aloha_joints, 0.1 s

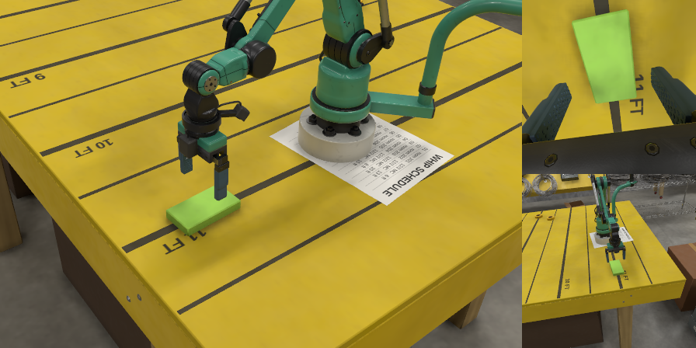R joints 39 23 133 0 90 1, 253 -204 73, 0 0 -100, 64 77 0, 76. Camera 1029 -29 696, -79 -9 -61, -14 99 4
[0.678, 0.405, 2.317, -0.001, 1.575, 0.018, 1.00]

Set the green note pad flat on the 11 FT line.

[0.678, 0.295, 2.149, -0.001, 1.574, 0.018, 1.00]
